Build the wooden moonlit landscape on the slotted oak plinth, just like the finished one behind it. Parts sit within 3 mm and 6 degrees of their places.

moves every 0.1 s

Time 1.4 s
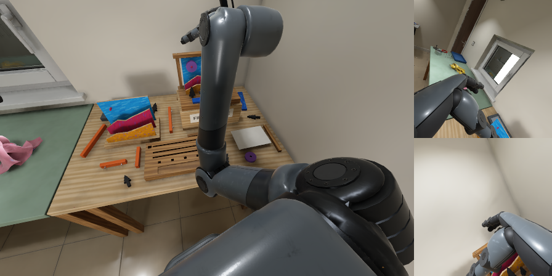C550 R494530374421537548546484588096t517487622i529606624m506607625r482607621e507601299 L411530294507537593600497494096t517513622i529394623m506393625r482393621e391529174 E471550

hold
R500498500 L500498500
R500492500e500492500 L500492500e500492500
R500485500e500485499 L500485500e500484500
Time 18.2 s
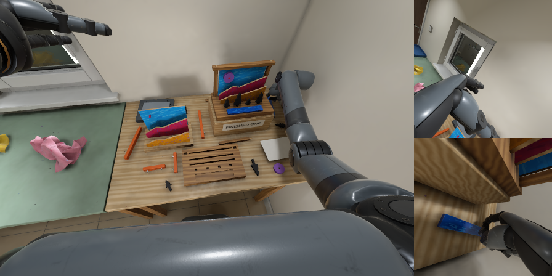C557 R599644408551580531423527557000t535577595i530610620m506540565r487538559e574597297 L445528328544537582588497454096t517513622i529394623m506393625r482393621e377526226 E496557

hold
hold
R500503501
R501506502
R501509502
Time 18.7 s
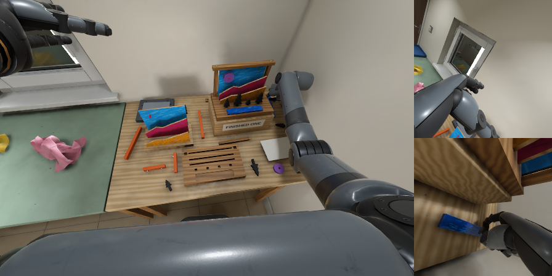C557 R599645409551580531422527557000t535577595i530610620m506540565r487538559e574596297 L445528328544537582588497454096t517513622i529394623m506393625r482393621e377526226 E496557

R500511501
R499509500
R500506499
R504503498500502500500
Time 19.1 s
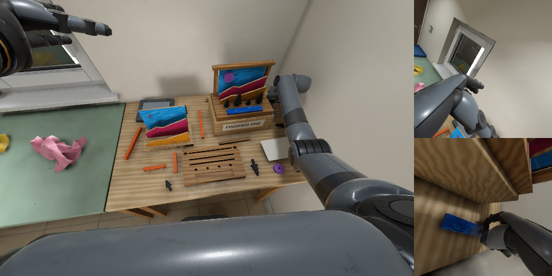C557 R599649409551580531422527557000t535577595i530610620m506540565r487538559e573596298 L445528328544537582588497454096t517513622i529394623m506393625r482393621e377526226 E496557

R507501497500504499500
R509499497501504498500
R508499497501504498500
R508499498500505498500
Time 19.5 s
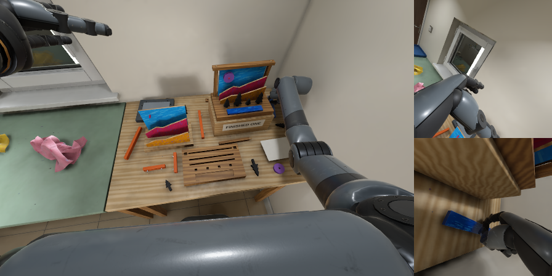C557 R602649408554579529426528562000t535577595i530610620m506540565r487538559e574597296 L445528328544537582588497454096t517513622i529394623m506393625r482393621e377526226 E496557

R507499497500505498500
R507500497501505498500
R507500496501505499500
R508500496500504499500
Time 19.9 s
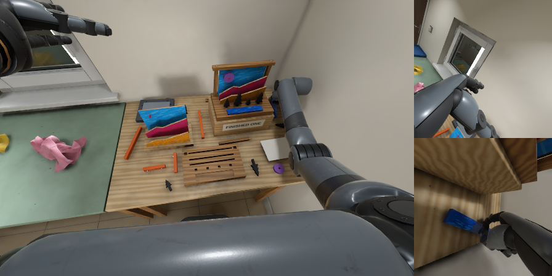C557 R605649406558577525432529567000t535577595i530610620m506540565r487538559e574598295 L445528328544537582588497454096t517513622i529394623m506393625r482393621e377526226 E496557

R508499496500504498500
hold
hold
R498497501
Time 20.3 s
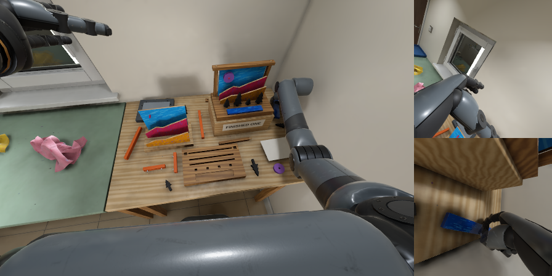C557 R607648405560576523435530570000t535577595i530610620m506540565r487538559e574599294 L445528328544537582588497454096t517513622i529394623m506393625r482393621e377526226 E496557

R497493501
R497484501
R497479500
R499484500
